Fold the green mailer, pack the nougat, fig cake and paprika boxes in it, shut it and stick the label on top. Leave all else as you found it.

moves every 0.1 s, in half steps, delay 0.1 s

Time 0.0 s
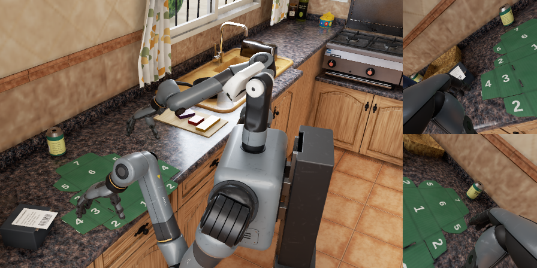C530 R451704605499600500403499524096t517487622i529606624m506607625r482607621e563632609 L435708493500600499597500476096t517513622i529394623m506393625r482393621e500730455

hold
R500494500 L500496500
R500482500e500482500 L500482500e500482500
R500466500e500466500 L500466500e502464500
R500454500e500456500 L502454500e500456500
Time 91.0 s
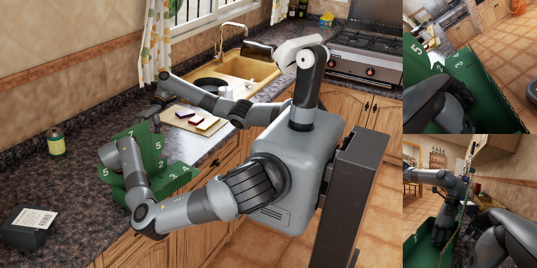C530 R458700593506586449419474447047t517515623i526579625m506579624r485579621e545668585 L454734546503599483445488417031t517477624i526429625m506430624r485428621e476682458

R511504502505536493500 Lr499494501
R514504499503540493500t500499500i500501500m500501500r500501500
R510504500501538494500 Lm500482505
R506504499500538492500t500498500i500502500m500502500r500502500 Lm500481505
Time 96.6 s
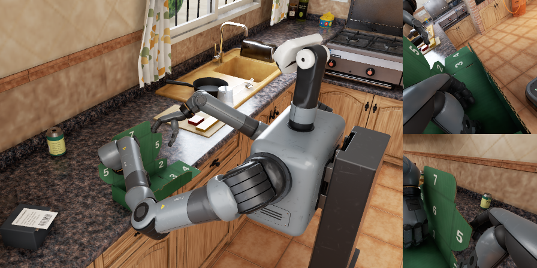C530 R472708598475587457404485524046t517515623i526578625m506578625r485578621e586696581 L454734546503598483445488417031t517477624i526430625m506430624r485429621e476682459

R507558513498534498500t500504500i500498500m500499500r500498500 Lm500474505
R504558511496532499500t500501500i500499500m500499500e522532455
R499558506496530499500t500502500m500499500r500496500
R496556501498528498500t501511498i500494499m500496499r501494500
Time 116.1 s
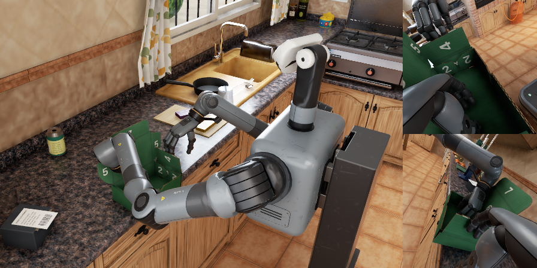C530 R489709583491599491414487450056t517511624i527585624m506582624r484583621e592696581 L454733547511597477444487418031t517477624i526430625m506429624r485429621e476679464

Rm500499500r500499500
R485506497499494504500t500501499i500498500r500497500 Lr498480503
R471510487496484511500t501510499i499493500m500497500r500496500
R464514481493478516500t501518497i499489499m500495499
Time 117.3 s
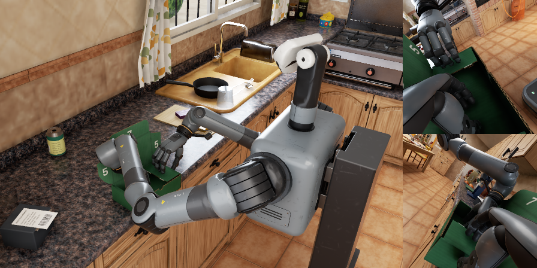C530 R478722572481596481432474431042t517518623i526576624m506575624r485576621e583700576 L454733546507598481445488417031t517477624i526430625m506429624r485428621e476681461

R492522500524498475500t500510499i500495500m500498500 L501530496497502505500
R495514503518498480500r500495500 Lm500501501e499500496
R495510505t500505500i500498500m500499500 L502528498493500497500
R495508507502500498500t500505500i500498500m500497500r500495500 Lr498481503
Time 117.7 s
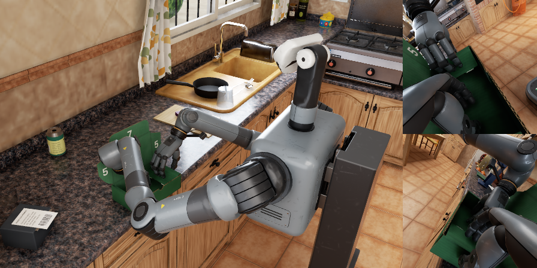C530 R477724572493600493431491428035t517522623i526572625m506575624r485572621e579697578 L454734546503599483446488417031t517477624i526430625m506430624r485428621e476681458

Rr500499500
Rt500505499m500496499r500498499 Lm500500502r498482503
R495514505505500493500t500503499m500496499 L500528498
R493524504512498487500m500497500r500499500
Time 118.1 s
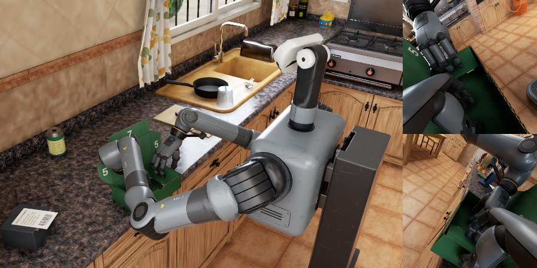C530 R477725572496600497431495427032t517524623i526571625m506574624r485570620e578697578 L454734546503599483446488417030t517477624i526430625m506430624r485429622e476682458

R490534502513496485500t500501500m500499500
R490540500510498488500t500498500i500501500r500502500 Lm500499502
R492532500505498493500m500499500r500502500 L499528496
R495522503500498498500t500499500r500501500 Lm500498502r498482502
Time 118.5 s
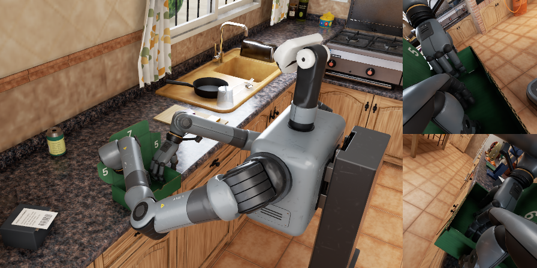C530 R477731571503600503433504426036t516520623i526572625m506573624r485572621e575696579 L454734546503599483446488417030t517477624i526430625m506430624r485428622e476682458

R497512507496498503500t501508499i500496500
R500508508495498503500t502521496i499489498m500496499r500498500
R500506510495498503500t503531491i499483496m500492498r500496499
R498504511495498505500t503530490i499483495m500492498r500496499 Lm500497502
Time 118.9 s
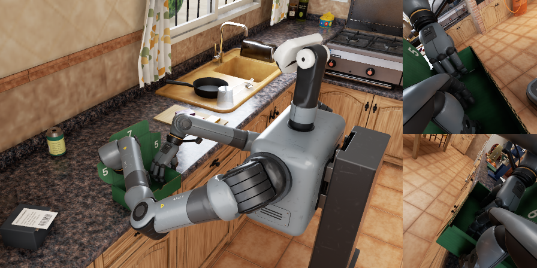C530 R478731573500600501434501425022t517529622i525566624m506568623r485569620e576696578 L454734547503599483446488417030t517477624i526430625m506431624r485429622e476681458

R495502505493498505500t503528490i499485495m500492498r500496499 Lr498483501
R495500503493498505500i499484495m500493498 L499528494
R495500505493498505500i499483495m500493498r500498500 Lm500496502
R495498505493498505500t503525490r500498500 Lr499485502
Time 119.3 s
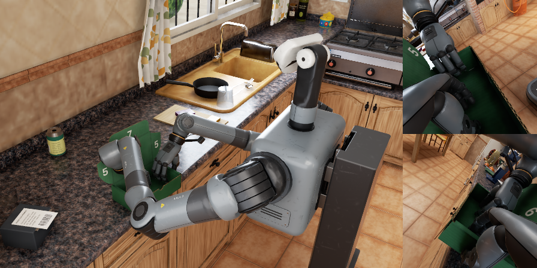C530 R478732574497600497435496424015t517533622i525564624m506565623r486567620e578697578 L454734547503599483446488417030t517477624i526430625m506431624r485426621e476682458

R495496505491500508500t503525490i499484494m500493498r500498500 Lm500495502r499486502
R495494505489500508500t502524491i499485495m500494499r500498500 Lr499487502
R495492505489498508500m500495499r500498500 Lr499488502
R495490505490498510500t502522491i499488496m500496499r500498500
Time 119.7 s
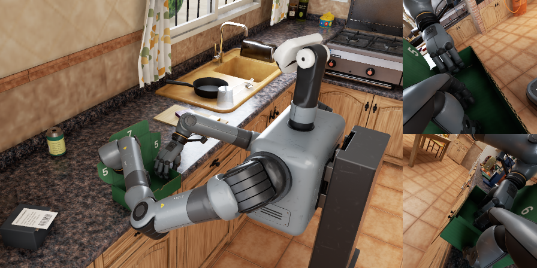C530 R479731575492599490436487424004t517538621i525558623m506560622r486564620e580697578 L454734547503599483445488417030t517477624i526430625m506431624r485426621e476682458

R495490505491500508500t503522491i499486495m500495499r500498500 Lm500494502r499489502
Rt503522490i499485494m500494498r500498500
R492494500507500495500i499484494m500493498r500498500 L499528494r499490502
R491500498519500484500t503524490m500492497r500498500 Lr499491502
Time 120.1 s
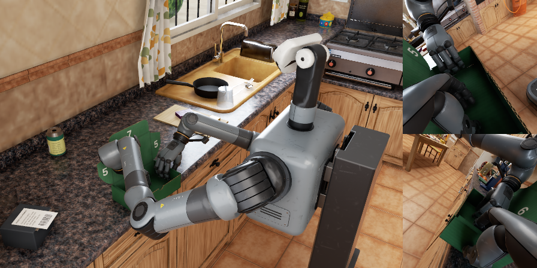C530 R479731575493599491436489424004t517538621i525558624m506559623r486562620e580698578 L454734547503599483445488417030t517477624i526430625m506430624r485426621e476682458

R491502496526500478500r500498500 L499528496
R491508496528500476500 Lm500494503r499492502
R491512498530500476500 Lr499493502
R492516500530500476500t503526488r500498500 Lm500493503
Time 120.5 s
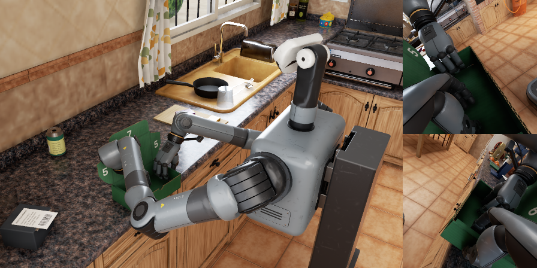C530 R479731574509599513436516425004t516537623i524557623m506558622r486560620e574694580 L454734547503599484445488417030t517477624i526430625m506431624r485426621e476681458

R494516501521500482500 Lr499494502
L499528494
Ri499487495m500495498r500498500 Lm500492503
Lr500495502
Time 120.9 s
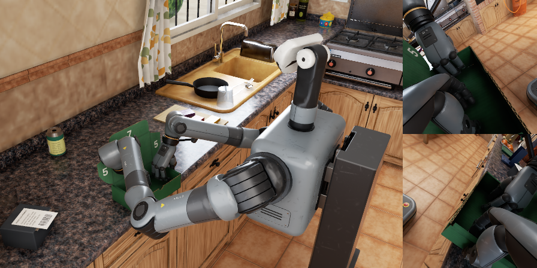C530 R479732574514597519437523426004t516536623i524556623m506557622r486559620e571692581 L454734547503599484445488417030t517477624i526430625m506431624r485427621e476681458

Rt503525490i499489496
R497510505t501512496i500495498m500498499r500499500 Lm500491503r500496502
R497502505t500499500i500501500m500501500r500501500
R497500505r500502500 Lr500497502
R497500505t500499500i500502500m500502500r500503500 Lm500490504
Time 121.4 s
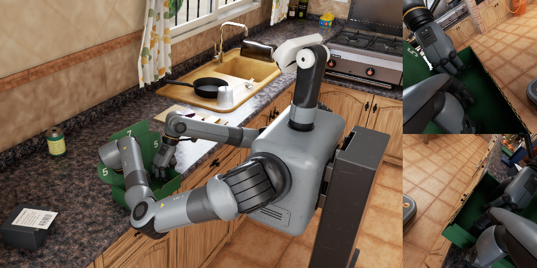C530 R478731574515597519437524426008t516534623i525558623m506559622r486559620e571692581 L454734547503599484445488417030t517477624i526430625m506431624r485427621e476681458

Rt500499500i500502500m500502500r500503500 Lr500497502
R497502505t500497500i500503500m500504500r500504500 Lm500489504r500498502
R494486509493502505500t500490500i501509501m500510501r499507500
R489460515480504514500t500491500i501511501m500509502
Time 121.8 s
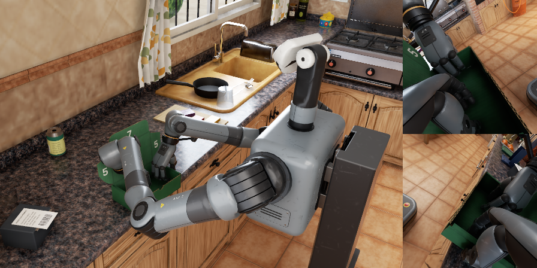C530 R478728575512598515435519426020t516529623i525565624m506566623r486566620e571692581 L454734547503599484445488417030t517477624i526430625m506431624r485427621e476681458

R485444509489504506500i501507501m500506502r500505501 L499528494491500498500m500488504r500499502
R481440496508502490500t501498500m500501501 L498528492
R472460481522502479500i500499500 Lm500487504
R466488472527502474500 Lm500486503r500499501
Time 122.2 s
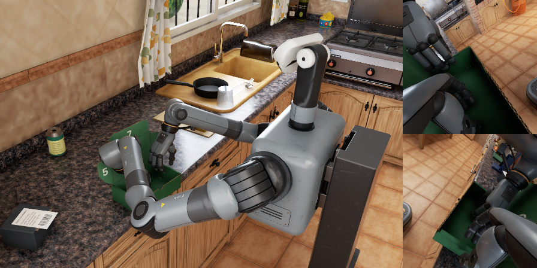C530 R475718574517597519435525428028t517525623i526569625m506569624r485569621e565688583 L454734547502599484445488417030t517477624i526430625m506431625r485428622e476681458

R473512477520500480500
R484522489 Lm500486503
R494526499502500498500
R496526503 Lr500501500
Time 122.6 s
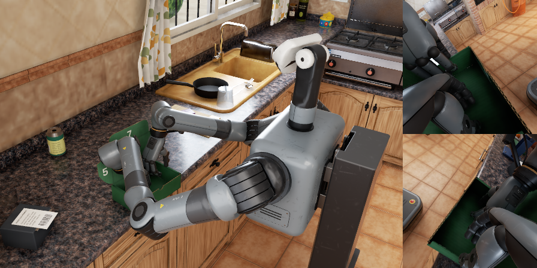C530 R472721570525593528438538431028t517524623i526569625m506569624r485569621e558686581 L454734547503599484445488418031t517477624i526430625m506430624r485427622e476681458

R494526501 Lr500502500
R496532503
R496534503 Lr500503500
R496536503t500505500 Lr500504500
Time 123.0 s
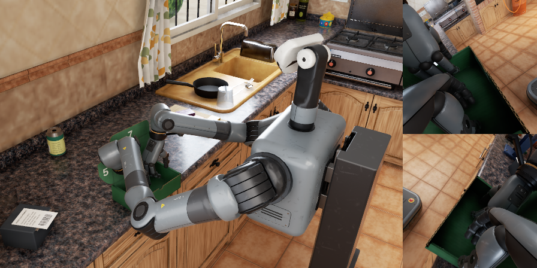C530 R471721569525592529438539432032t517519623i526569625m506566624r485569621e558686580 L454734546503599484445488417032t517477624i526430625m506428624r485427622e476681458

R496536503t500507500m500504501
R497536505t500509500 L502528498
Rt501511500m500507501 Lr500502500
Rt501513499m500508501 Lm500490504
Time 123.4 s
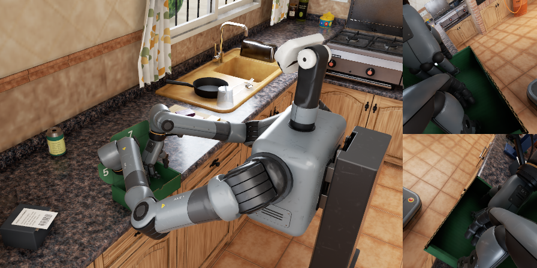C530 R471721569525592530437539432032t516518624i526569625m506565624r485569621e557686580 L454734546504599484446489417032t517477624i526430625m506427624r485430621e476681458

Rt501514499m500509501
Rt501515498 Lm500491505
R499532506t501516498m500510501 L502526500m500495503
R497510505t501517498 L502514500492498500500m500500502r500499500
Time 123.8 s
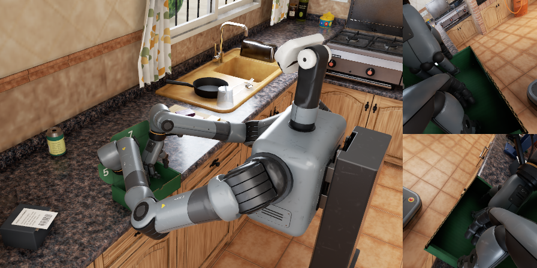C530 R471721569526592530438539433032t517520624i526569625m506567624r485569621e557686580 L454734546504599484446489417032t517477624i526430625m506428624r485431621e476681458

R497482505t501515498i500502500m500511501r500503500 L502502502496494499500t500499500i500501500r500500499
R505462507495506503500t501510498i500504500m500511500r500504500 L505498507502484498500t500498500i500502500m500499501
R518452507497514507500t500501499i500501500m500506500r500501500 L508496511510474498500t500492499i500505499m500500499r500501500
R537458511497526507500t499487501i501506500m500504500r500505500 L512494510515468501500t501486497i499509498m500502499r500501500
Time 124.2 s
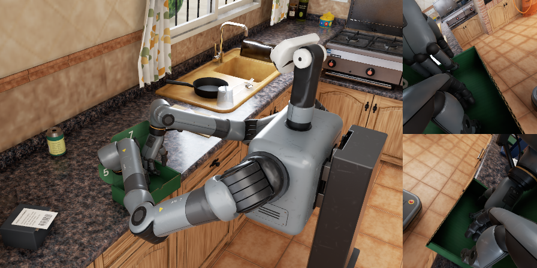C530 R473715571526593527434537435026t517532622i526571625m506579625r485572621e559685582 L455734548508599488456493410028t517475623i525432625m506429625r485431621e477685454

R551468518497534507500t499480501i501510500m500504500r499510500 L513494512516466501500t501486497i499509498m500504499r500502500
R556476523499538506500t500477501i501515500m500508500r499515500 L509496515516464501500t501487496i499508498m500505499
R554480526499538506500t500478500i502517500m500513500r498517500 L505500515515464503500t499508502i500496501m500502501r500502500
R554480524499538506500t500483500i501514500m500512500r499514500e557522499 L504502511513464505500t499511503m500501501
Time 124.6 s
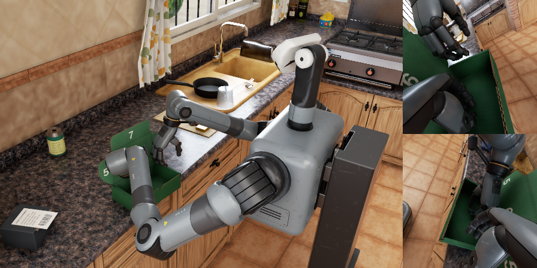C530 R484709575527595518417532455061t517509624i527586625m506587625r484586622e572689584 L457732551507600502482504402008t518461620i525440623m506433623r486433621e482691446

R553478522499538506500t500501500i500498500m500497500r500498499 L506504509513466505500t499511503i500494502
R553476520499538506500t500501500i500498500m500498500r500499499 L506502509515466505500t500504501m500501500r500501500
R553478520499538506500t500497500i500503500m500503500r500503500 L506502509515464505500t500500501i500501500m500502500r500502500
R549484521499538506500t500488500i501513500m500513500r499513500e558500507 L506504511513464505500t500497500m500501500
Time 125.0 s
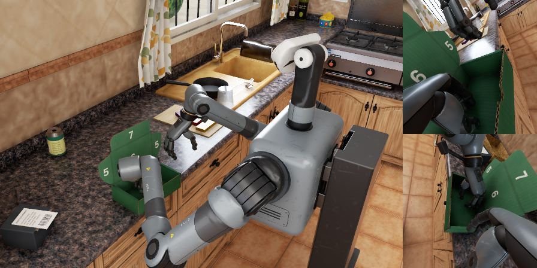C530 R495704579525596510406527480068t517504624i527589625m506589625r484590621e584693584 L457733554501599514508514401021t517472624i525434625m506434624r486434621e489699441

R547490519499538506500t500494500i501508500m500502499r500502500e561494510 L506504511513464505500t500498500i500502500m500501500
R544494518499538506500t500497500i500502500m500503500r500503500e557500499 L506502511514464507500t500497499r500501500
R542498514499538506500t500496500i500503500m500504500r500504500e548510486 L504504509514464507500t500493498i500503499m500502499r500502500
R537502513501538506500t500490498i501506499m500512500r499511500 L504504509514466507500t500501500i500501500m500500501
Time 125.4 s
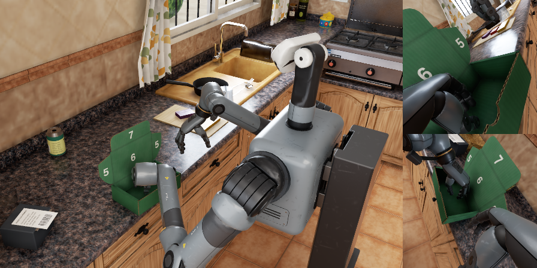C530 R506702583521598501403521512088t516495624i528600625m506598625r483599621e596694583 L458733557490597524536526410013t517467623i525437624m506436624r486436621e502706441

R535508513501538506500i501507499r499508500 L502504512514464507500t500496499i500503499m500501500r500502500e549522511
R533512512499538506500i501505498m500507499r499506500 L499504515512464508500t500502501i500499501e529512511
R531516512499538506500i500503499 L495504517510464508500t500499500i500501500r500502500e521508514
R531516510499538506500m500501500 L494502520510464508500t501491498i500505499m500504499e516504521
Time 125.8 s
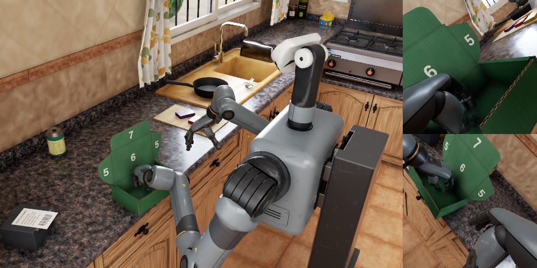C530 R513705586516599495409516539096t517488622i529606623m506607624r482607621e605697578 L457733560478593528556536426013t517467623i525438624m506436624r486438621e509709444

R530516508499536506500i500501500 L492504520510466508500t502486495i499509497m500505498e511502524
R520510506499524504500 L482504522510470508500t502481493i499511496m500507498e495494527
L469502527507476507500t502486494i499508497e480486533
L455502529503482504500t501493498i500504499m500502500e458476535
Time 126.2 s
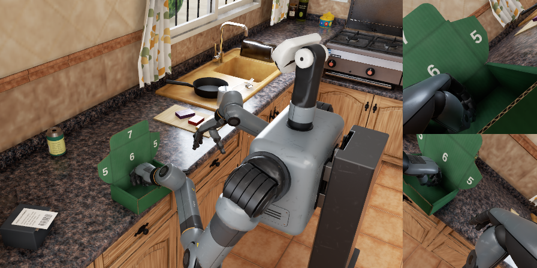C530 R517706587512599492416514552096t517487622i529606623m506607625r482607621e610699574 L454734565468590528567543440000t518454619i524444622m506443622r486439621e509708450

L445504531500488500500t500502501i500501500m500499501e440468537
L439502533500490500500t499513505i500496502m500497502e436460537
L441498530500490500500t499514504i500495502m500496502e440456539
L452490524500492498500t499510503e449458533
